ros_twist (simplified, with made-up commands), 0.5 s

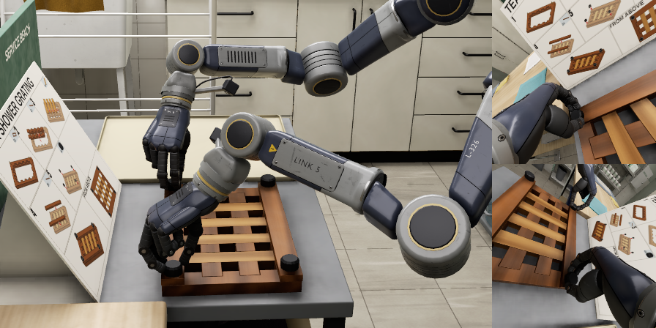R 601 -151 930, 0 0 -100, 33 94 0, 21, tips 16 30 124, 24 64 125, 7 67 125, -10 43 55, -22 42 50. L 602 150 933, 1 0 -100, -99 -11 -1, 19, tips 19 -29 124, 24 -62 125, 7 -66 126, -10 -43 56, -22 -42 51. Base. Camera 580 1158 1545, -8 -91 -41, -100 8 2

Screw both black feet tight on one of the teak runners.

right_twist: {linear: {x: 0.000, y: 0.000, z: 0.000}, angular: {x: 0.00, y: 0.00, z: 0.00}}
right_gripper: {position: 0.005}
right_thumb: {thumb_x: 0.007, thumb_y: 0.021, thumb_z: -0.016}
right_index: {index_x: -0.004, index_y: -0.012, index_z: -0.007}
right_middle: {middle_x: 0.000, middle_y: -0.013, middle_z: -0.009}
right_ring: {ring_x: 0.000, ring_y: 0.000, ring_z: 0.000}
right_little: {little_x: 0.000, little_y: 0.000, little_z: 0.000}
left_twist: {linear: {x: -0.001, y: 0.007, z: 0.000}, angular: {x: 0.00, y: 0.00, z: 0.35}}
left_gripper: {position: 0.035}
left_thumb: {thumb_x: -0.001, thumb_y: 0.039, thumb_z: 0.007}
left_index: {index_x: 0.002, index_y: -0.030, index_z: 0.003}
left_middle: {middle_x: 0.000, middle_y: -0.028, middle_z: 0.003}
left_ring: {ring_x: 0.000, ring_y: 0.005, ring_z: 0.006}
left_little: {little_x: -0.001, little_y: 0.004, little_z: 0.008}
cmd_vel: {linear: {x: 0.000, y: 0.000}, angular: {z: 0.000}}
